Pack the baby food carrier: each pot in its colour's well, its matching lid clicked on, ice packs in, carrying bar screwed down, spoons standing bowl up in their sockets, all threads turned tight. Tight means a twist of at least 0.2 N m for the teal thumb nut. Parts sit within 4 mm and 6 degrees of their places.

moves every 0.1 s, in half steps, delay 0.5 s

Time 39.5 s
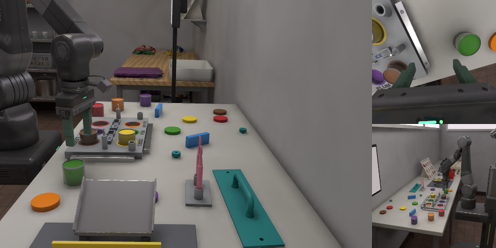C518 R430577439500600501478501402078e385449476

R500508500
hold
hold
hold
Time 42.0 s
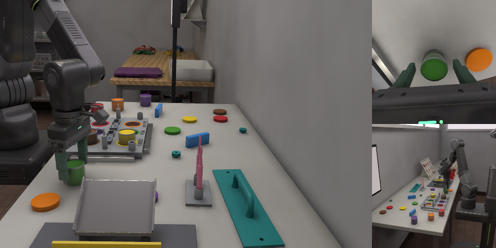C518 R432590424500600500478500402070e398455465

R500480500
R500456502
R501430508
R504410517
R509406534
R515416553
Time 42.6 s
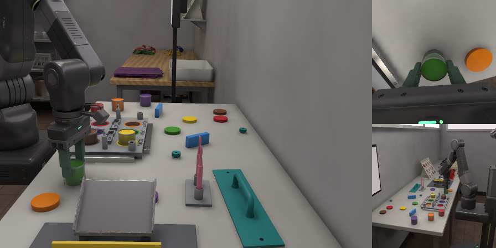C518 R432588424500600500478500402051e397454465

R520438572
R526458587
R529480595
R530496599
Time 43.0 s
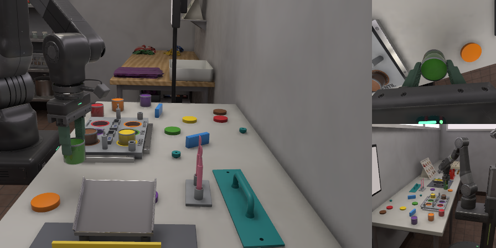C518 R433571428500600500478500402051e384449475

R530504599
R530508599
R530510599
R530510599
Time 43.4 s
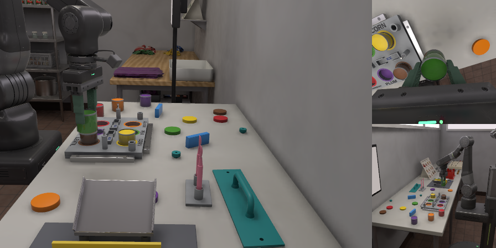C518 R438561446500600500478500402051e375447483

R530508599
R530510599
R529524593
R526538585
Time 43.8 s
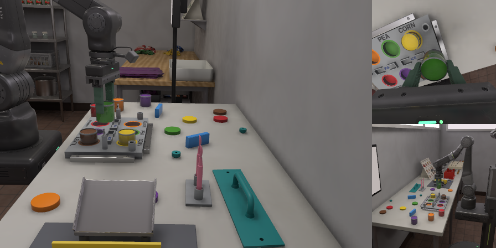C518 R445562467500600500478500402051e375447487

R519550561
R511556534
R504548513
R499532504
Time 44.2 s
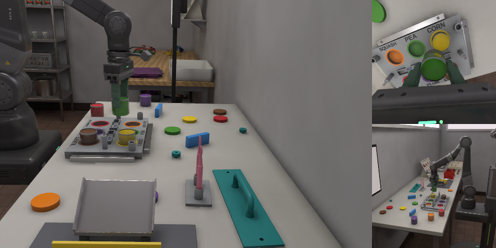C518 R451565488500600500478500402051e380448491

R498514502
hold
hold
hold
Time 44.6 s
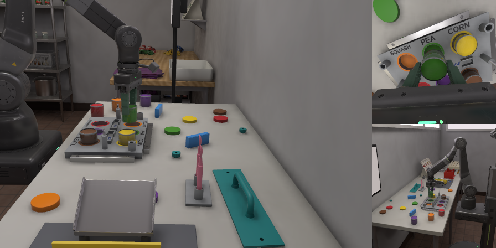C518 R454576497500600500478500402051e391450496

hold
R500498498
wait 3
R498512500
R498524500
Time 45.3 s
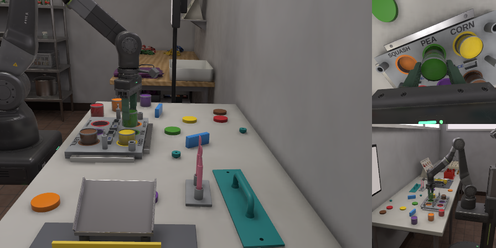C518 R454578498500600500478500402051e392451496

R498528500
R498526500
R496522497
R498520498
R500516500
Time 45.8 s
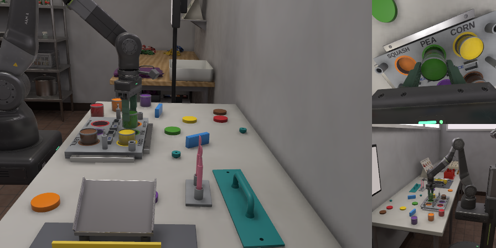C518 R454581497500600500478500402051e395452497

R500514500
R498508500
hold
R498500500
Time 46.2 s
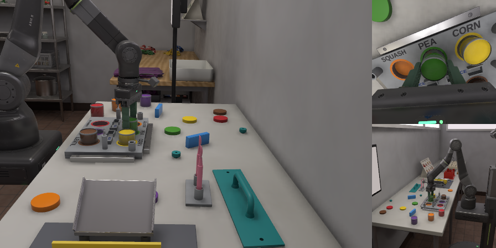C518 R454586497500600500478500402051e399453498

hold
R498500500500500500510
hold
hold
hold
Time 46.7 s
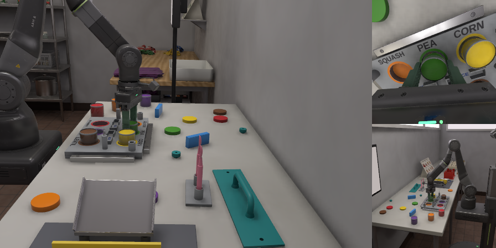C518 R454588497500600500478500402051e401454499

R498496500
R498476500
R497456504500500500517
R490446525
R482450552
R473464575
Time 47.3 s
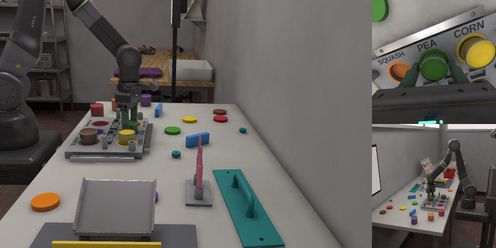C518 R454588497500600500478500402061e401454499

R469478588
R468486592500500500500
R468488594
R468488594
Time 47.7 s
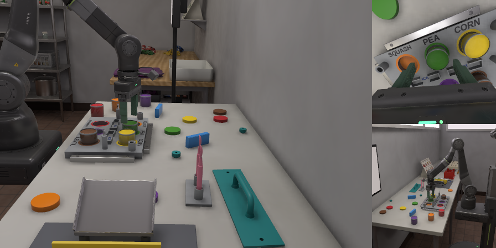C518 R452578503500600500478500402078e391450498

R468486592
R468486592
R468488594
R470488595
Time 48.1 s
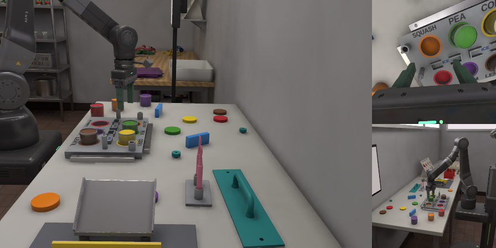C518 R446574523500600499478499402078e384449502

R470486595
R468488592
R468494592
R471512587
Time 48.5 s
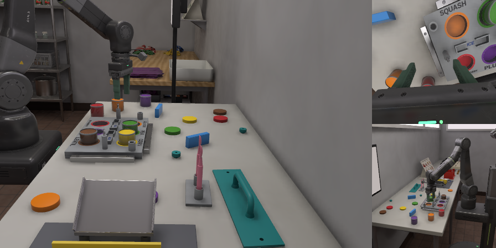C518 R439571544500600499478499402078e381450508

R475534575
R483548550
R490554525
R497542508
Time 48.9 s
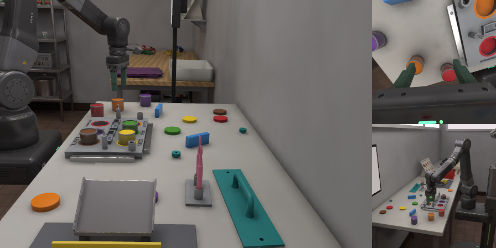C518 R432568565500600499478499402078e380451515

R500526502
R498512498
hold
hold
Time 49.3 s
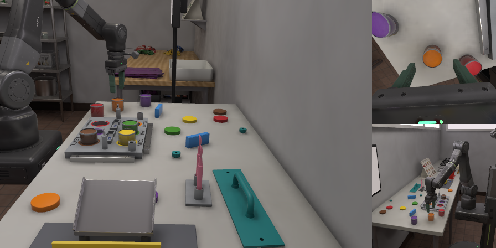C518 R428578577500600499478499402078e383456527

R500500498
R500502498
R500518498
R498534498
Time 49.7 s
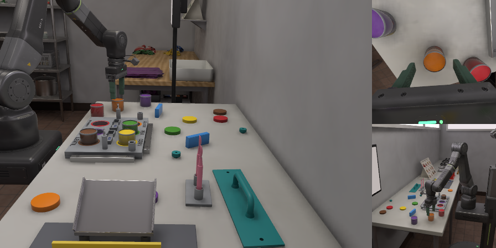C518 R428582577500600500478500402078e384457529

R498536498
R500526498
R500514498
hold
R498498498
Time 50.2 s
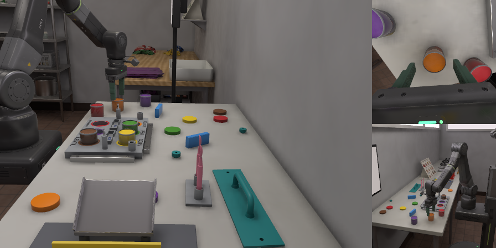C518 R428585577500600500478500402078e386459532

R498498498500500500471
hold
hold
hold
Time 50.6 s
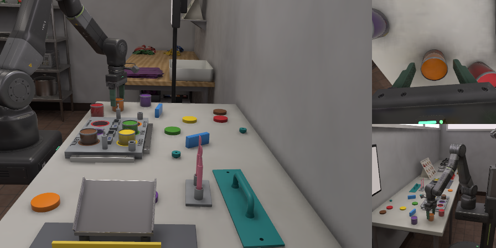C518 R428590577500600500478500402078e387460535

hold
hold
hold
hold
R501478496
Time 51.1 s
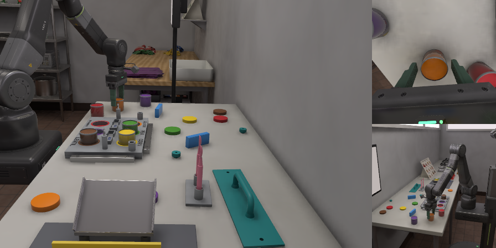C518 R428590577500600500478500402051e387460534

R501452494
R506426485
R512410471
R522414449
R529432427
R537456412
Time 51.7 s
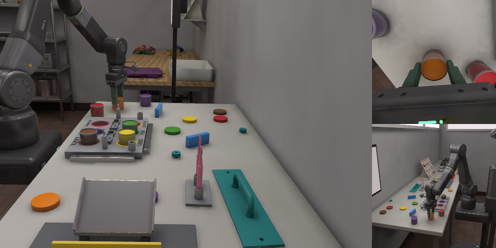C518 R428585577500600500478500402051e385458531

R540476405
R543490401
R543498399
R543500399
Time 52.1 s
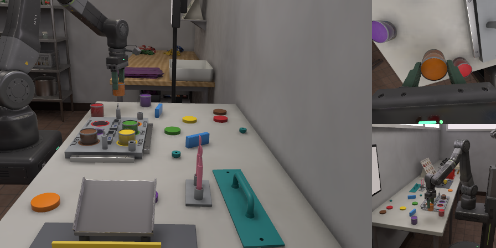C518 R433568566500600500478500402051e381452516

R543504399
R543512401
R538524408
R528542433
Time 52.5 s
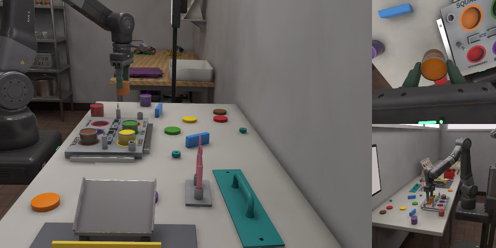C518 R442564545500600500478500402051e380449506

R518556460
R507550481
R501532492
R498514498
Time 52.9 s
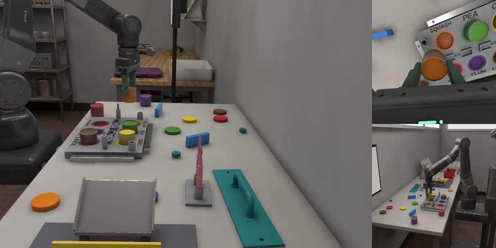C518 R451567524499600500478500402051e384449501

hold
hold
hold
R498512500
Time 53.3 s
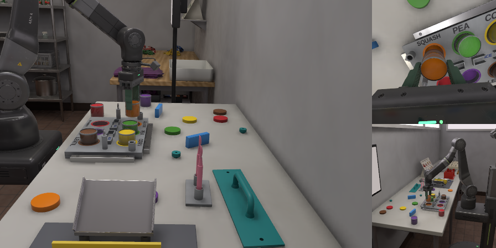C518 R453577519500600500478500402051e391451503

R498524500
R500528500
R500524500
R498522498
R498520498
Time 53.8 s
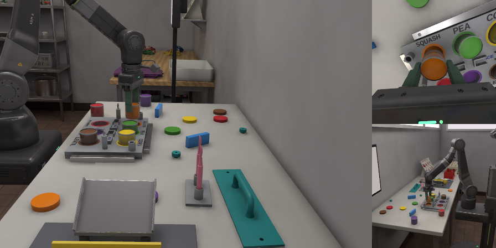C518 R453579519500600500478500402051e393452504

R498518500
R498514500
hold
hold
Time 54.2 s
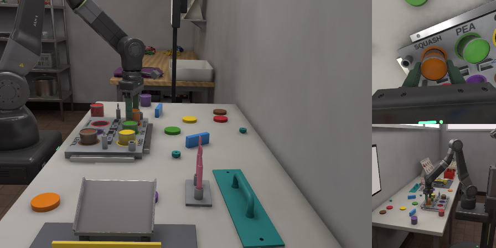C518 R453585519500600500478500402051e397454507

R498500498500500498510
hold
hold
hold
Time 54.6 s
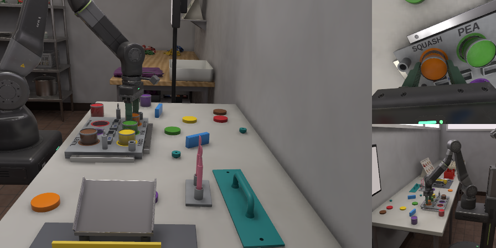C518 R453588519500600500478500402051e399455508

R500496500
R500476500
R499456504500500500517
R500450528
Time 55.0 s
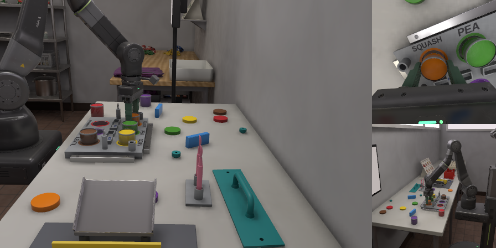C518 R453588519501600500478500402061e399455508

R500458557
R502476581
R503492593
R502500599
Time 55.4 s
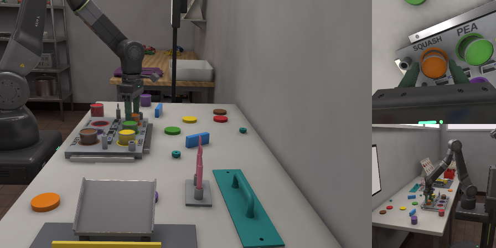C518 R453583519501600500478500402078e396453506

R502500599
R502498597
R502498597
R502500597
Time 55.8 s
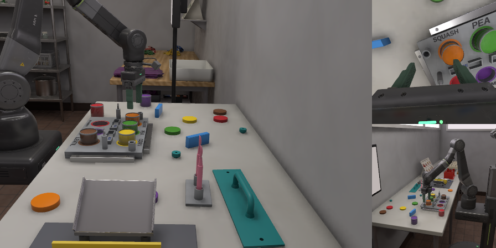C518 R454577535501600499478500402078e393453511

R502500597
R502498597
R502498597
R502498597
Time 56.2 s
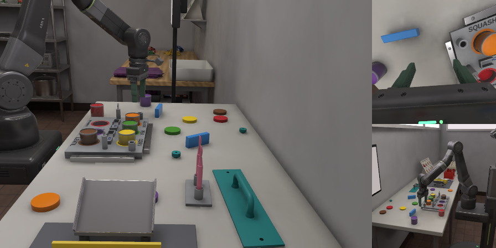C518 R455577558500600499478499402078e396457521

R503500593502500500500
R501506577
R500514557
R499518532
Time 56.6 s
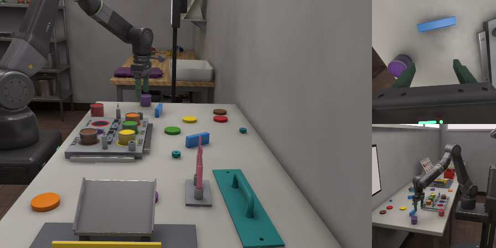C518 R455577580500600499478499402078e398463533

R500518512
R500510500
R498502498
hold
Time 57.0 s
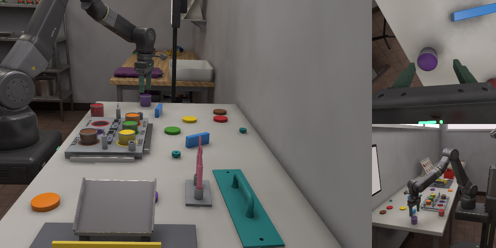C518 R456579597500600499478500402078e400470543

hold
hold
hold
hold
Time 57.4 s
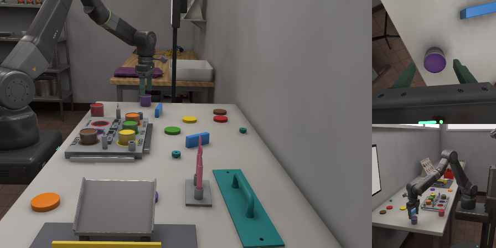C518 R456582599500600500478500402078e401471545

R499498496
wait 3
R496516497
R496534497
R496536497
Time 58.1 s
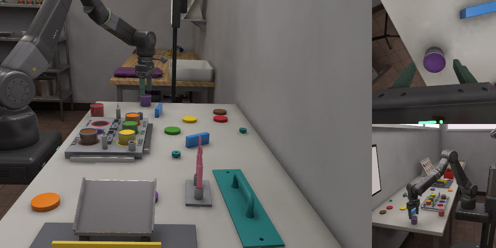C518 R456582599500600500478500402078e401471545

R498528498
R498514498
hold
hold
R498498498500500500470
